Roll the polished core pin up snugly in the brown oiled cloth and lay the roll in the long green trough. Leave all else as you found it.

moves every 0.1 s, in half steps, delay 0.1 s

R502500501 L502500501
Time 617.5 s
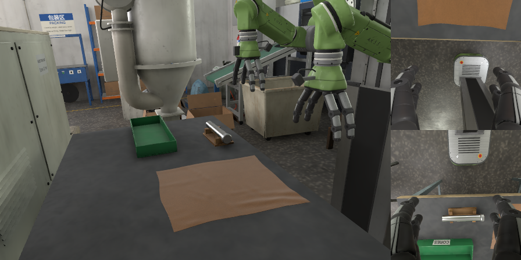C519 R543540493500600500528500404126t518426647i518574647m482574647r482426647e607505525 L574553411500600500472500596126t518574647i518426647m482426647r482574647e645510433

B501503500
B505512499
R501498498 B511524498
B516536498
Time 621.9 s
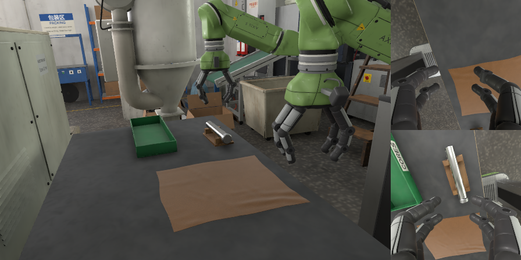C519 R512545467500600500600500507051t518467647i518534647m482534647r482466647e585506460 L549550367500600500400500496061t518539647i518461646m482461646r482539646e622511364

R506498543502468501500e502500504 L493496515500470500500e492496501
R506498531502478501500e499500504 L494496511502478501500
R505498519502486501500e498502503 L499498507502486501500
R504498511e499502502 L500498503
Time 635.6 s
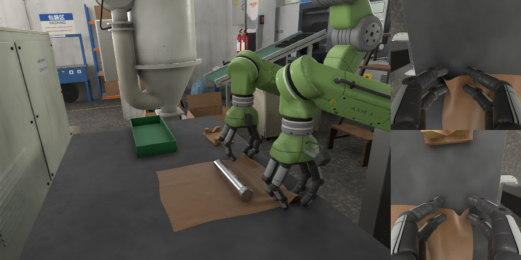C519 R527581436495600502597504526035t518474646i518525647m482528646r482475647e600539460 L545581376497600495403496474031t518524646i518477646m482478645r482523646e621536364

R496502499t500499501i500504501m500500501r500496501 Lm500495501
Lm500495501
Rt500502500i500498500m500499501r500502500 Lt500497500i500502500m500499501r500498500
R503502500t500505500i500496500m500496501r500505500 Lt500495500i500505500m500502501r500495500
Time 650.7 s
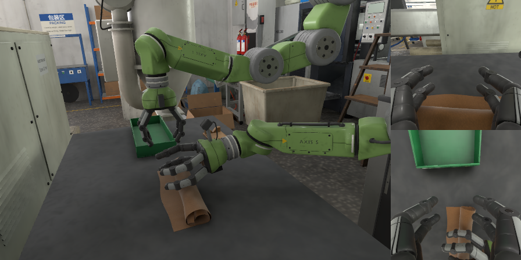C519 R472564431500600500597500526062t518461647i518538647m482538647r482461647e545518447 L479569393405518474475505597079t518548647i518452647m482452646r482548647e605542373

L532492508
hold
hold
hold
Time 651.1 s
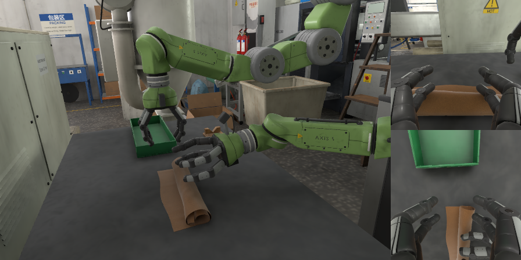C519 R472564431500600500597500526062t518461647i518538647m482538647r482461647e545518447 L487567396405518474475505597079t518548647i518452647m482452646r482548647e611542371

L504506498
L502516497499498502500
L492524494
L479524491
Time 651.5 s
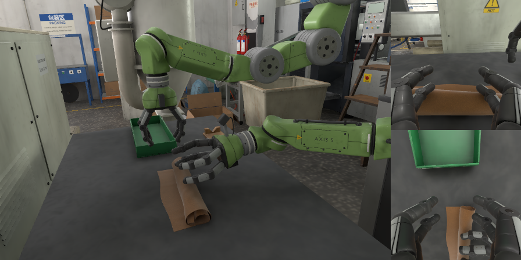C519 R472564431500600500597500526062t518461647i518538647m482538647r482461647e545518447 L487568395405517474474505596079t518548647i518452647m482452646r482548647e611543371

L462516487
L448512485
L441514481
L438514482
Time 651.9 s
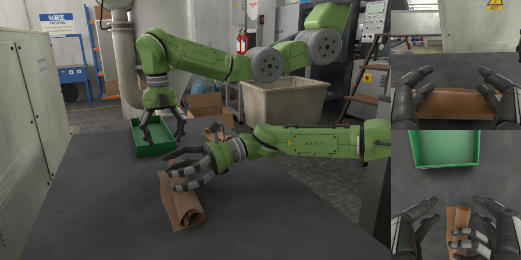C519 R472564431500600500597500526062t518461647i518538647m482538647r482461647e545518447 L479571393405516473474504596079t518548647i518452647m482452646r482548647e604542374

L436512480r500499500
L438512479
L445514479
L452512483
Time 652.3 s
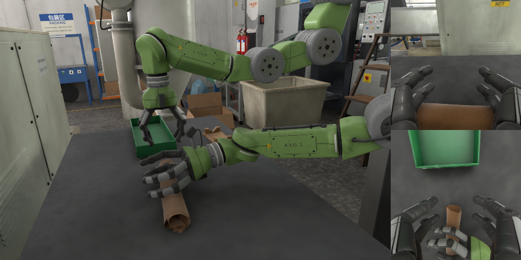C519 R472564431500600500597500526062t518461647i518538647m482538647r482461647e545518447 L465573390405517473473504596079t518548647i518452647m482452646r482549647e593540377

L464510484
L477506487
L489488491r500498500
L497472495m500499501
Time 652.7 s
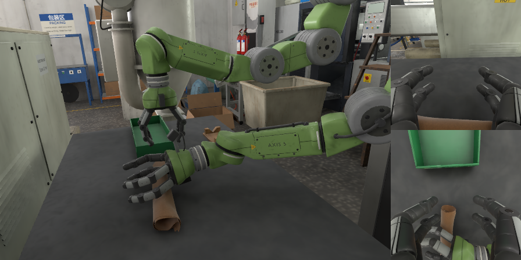C519 R472564431500600500597500526062t518461647i518538647m482538647r482461647e545518447 L457573387405518473473504596079t518548647i518452647m482452646r482549647e585537378

L500460497m500499500r500499500
L503466500
L503478500r500501500
L503490500
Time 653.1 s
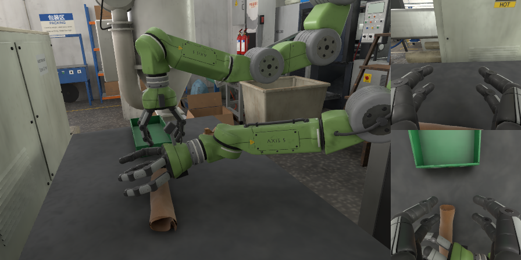C519 R472564431500600500597500526062t518461647i518538647m482538647r482461647e545518447 L456568386405517473474505596079t518548647i518452647m482452647r482547647e585536378

hold
hold
L517496491
L535490482
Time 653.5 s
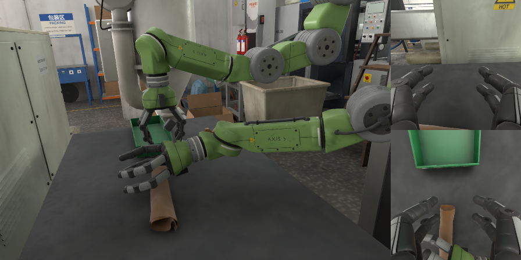C519 R472564431500600500597500526062t518461647i518538647m482538647r482461647e545518447 L456567387405517473474505596079t518548647i518452647m482452646r482548647e586536377

L562486467
R505498497 L582478455
R504498485500502500500 L598476447
R505500468 L602472445
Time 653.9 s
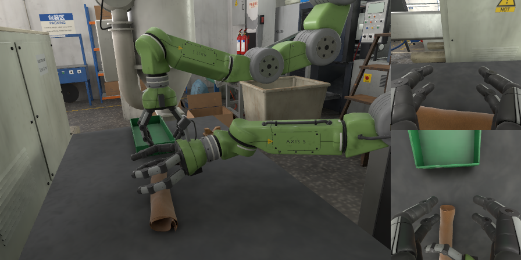C519 R472564431500600500597500526062t518461647i518538647m482538647r482461647e545518447 L464565382405517473474505596079t518548647i518452647m482452646r482548647e598539372

R503502444 L602474445
R504502427500502500500 L600474444
R504502411 L597476445
R505502407499502502500 L591476450
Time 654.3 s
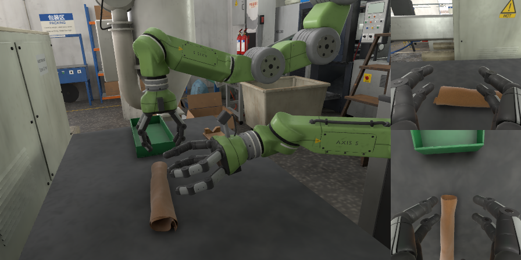C519 R472564421501600500597499525062t518461647i518538647m482538647r482461647e544517443 L488559370405518474474505597079t518548647i518452647m482452646r482548647e621539364

R506504405499504502500 L571482462
R506504408 L547486476
R505504410 L523494487
R505502417499502502500
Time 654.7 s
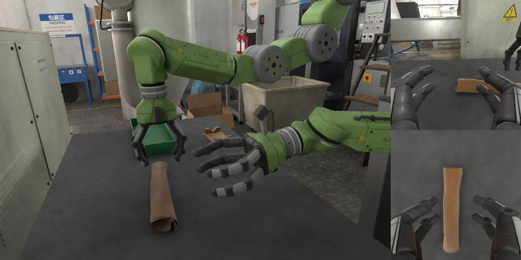C519 R473565401501600501597499523062t518461647i518538647m482538647r482461647e542515433 L502555362405517474474505596079t518548647i518452647m482452646r482548647e636536360

R504502437
R504500460
R503498480
L503498502
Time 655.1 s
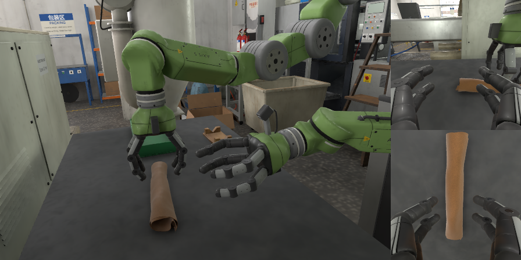C519 R474566387500600501598500522062t518461647i518538647m482538647r482461647e540512426 L503555361405517473474505596079t518548647i518452647m482452646r482548647e637536360

hold
hold
hold
hold
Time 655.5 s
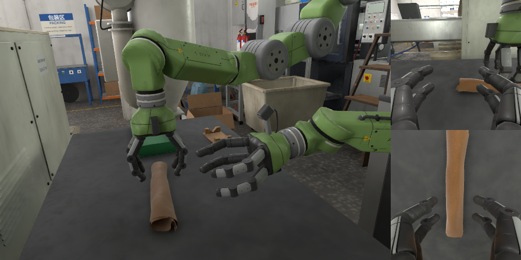C519 R474566387500600500598500522062t518461647i518538647m482538647r482461647e540512425 L503555362405517473474505596079t518548647i518452647m482452646r482548647e637536360

R502500504
hold
hold
hold
R500512503500502500500 L500500503
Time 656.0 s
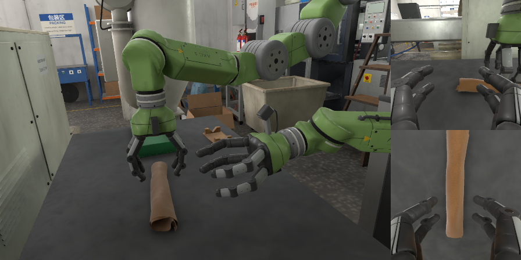C519 R474566387500600500598500522062t518461647i518538647m482538647r482461647e540512426 L503555362405517473474505596079t518548647i518452647m482452646r482548647e637536360

R499526502
R499542502498502499500
R497546500
R499544502499502502500
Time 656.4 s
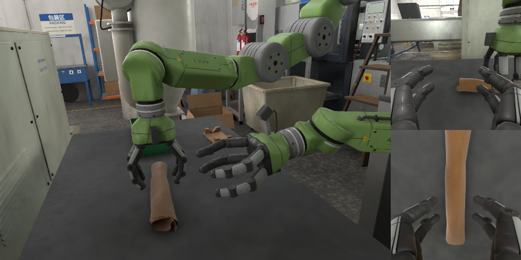C519 R473573387501600500598499521062t518461647i518538647m482538647r482461647e540514426 L503555362405517473474505596079t518548647i518452647m482452646r482548647e637536360

R502536501
R504528501
R504520501500500500500
R502508501
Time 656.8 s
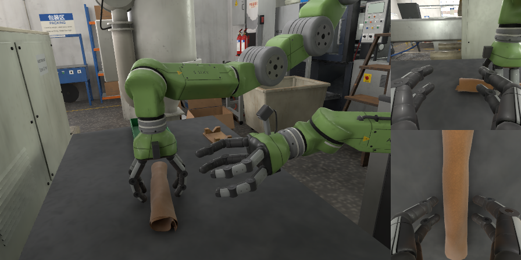C519 R473580387500600500598500520062t518461647i518538647m482538647r482461647e540516426 L503555362405517473474505596079t518548647i518452647m482452646r482548647e637536360

hold
hold
Rt500503500i500497500m500497500r500503500
Rt500505500i500495500m500495500r500505500
Rt500505500i500495500m500495500r500505500
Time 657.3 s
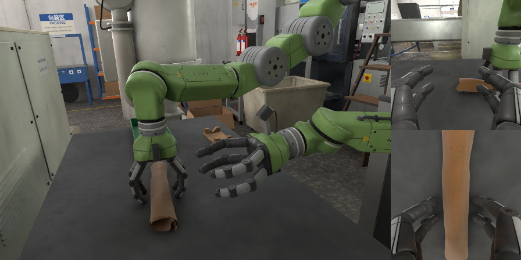C519 R473581387500600500598500520059t518462647i518537647m482537647r482463647e540516426 L503555362405517473474505596079t518548647i518452647m482452646r482548647e637536360

Rt500505500i500495500m500495500r500505500
Rt500505500i500495500m500495500r500505500
Rt500505500i500495500m500495500r500505500
Rt500505500i500495500m500495500r500505500
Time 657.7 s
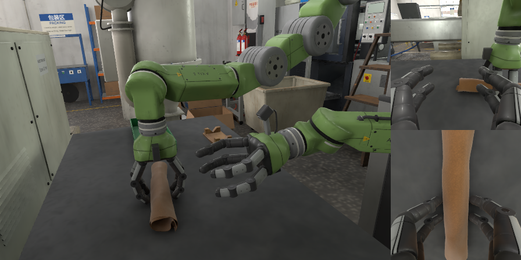C519 R473581387500600500598500520047t518469647i518531647m482531647r482469647e540516426 L503555362405517473474505596079t518548647i518452647m482452646r482548647e637536360

Rt500505500i500495500m500495500r500505500
Rt500505500i500494500m500495500r500505500
Rt500505500i500494500m500495500r500505500
Rt500505500i500494500m500495500r500505500
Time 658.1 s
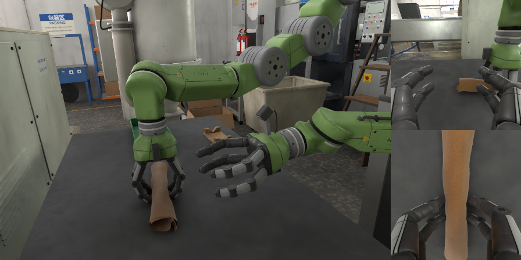C519 R473581387500600500598500520034t518475647i518525647m482526647r482474647e540516426 L503555362405517473474505596079t518548647i518452647m482452646r482548647e637536360

Rt500505500i500494500m500495500r500505500
Rt500506500i500494500m500495500r500505500
Rt500506500i500493500m500495500r500506500
Rt500506500i500492499m500494500r500507500
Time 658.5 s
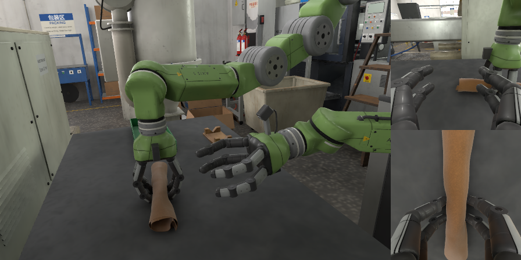C519 R473581387500600500598500520027t518480647i518523648m482521647r482477647e540516426 L503555362405517473474505596079t518548647i518452647m482452646r482548647e637536360

Rt500502499i500497498m500493499r500507499
Rm500492499r500504499
Rt500509497i500487496m500490496r500511496
Rt500520492i500472489m500475489r500527489
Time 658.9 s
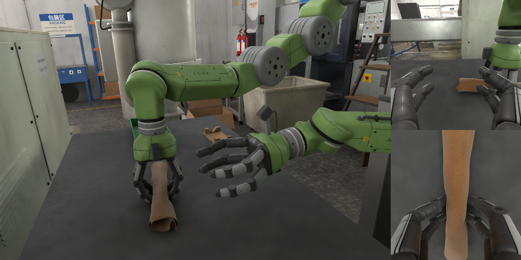C519 R473581387500600500598500520027t518480647i518523648m482521648r482477648e540516426 L503555362405517473474505596079t518548647i518452647m482452646r482548647e637536360

Rt500529486i500460479m500462479r500540479
Rt500532483i500456475m500458475r500544475
R502494501t500531484
R502486501t500529485i500459477m500460477r500538478
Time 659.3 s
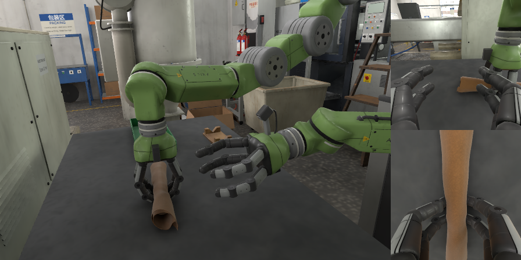C519 R473581387501600500598499520021t518483646i518519646m482518646r482482646e540516426 L503555362405517473474505596079t518548647i518452647m482452646r482548647e637536360

R500478500
R500472500
R500470500
R502476501
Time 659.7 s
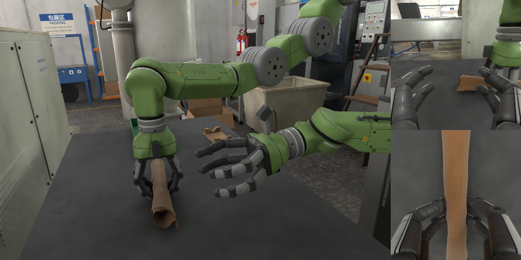C519 R473579387501600500598500520020t518483646i518519646m482518646r482482646e540516426 L503555362405517473474505596079t518548647i518452647m482452646r482548647e637536360

R503478500
hold
hold
hold
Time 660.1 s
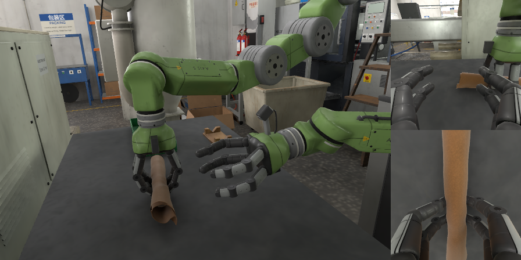C519 R473576387500600500598500520020t518483646i518519646m482518646r482482646e540515426 L503555362405517473474505596079t518548647i518452647m482452646r482548647e637536360

hold
R503492502
hold
R503488502
R502480501
R502468501
R502456504
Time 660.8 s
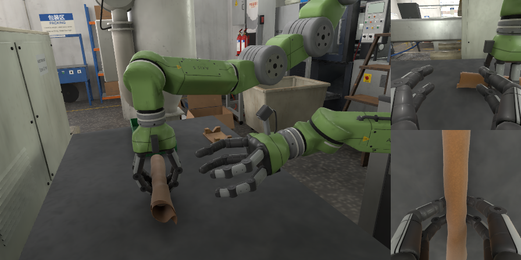C519 R473576387500600500598500520020t518483646i518519646m482518646r482482646e540515426 L503555362405517473474505596079t518548647i518452647m482452646r482548647e637536360

R501448511
R497446526
R494454546
R489468568501498498500
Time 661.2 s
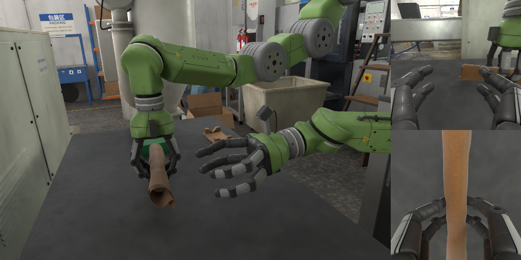C519 R473568388500600499598500520020t518483646i518519646m482518646r482482646e540513427 L503555362405517473474505596079t518548647i518452647m482452646r482548647e637536360

R483482586
R480490596500496500500
R479494603
R479494603502498501500
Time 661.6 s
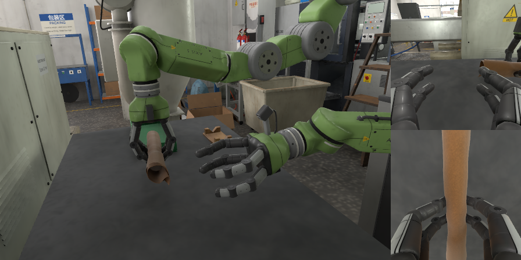C519 R469564405501600499598500522020t518483646i518519646m482518646r482482646e539514435 L503555362405517473474505596079t518548647i518452647m482452646r482548647e637536360

R479494603502498501500
R481496602
R481494602503496500500
R481494602
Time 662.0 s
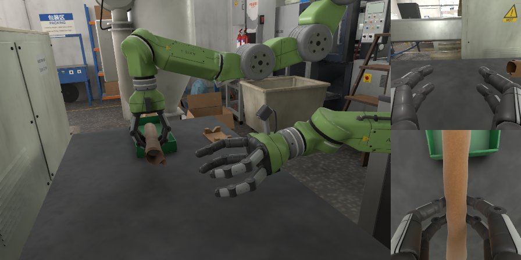C519 R464564427500600499597500523020t518483646i518519646m482518646r482482646e538515445 L503555362405517473474505596079t518548647i518452647m482452646r482548647e637536360

R481492602502498501500
R481494602502498501500
R481494602502496501500
R481494602
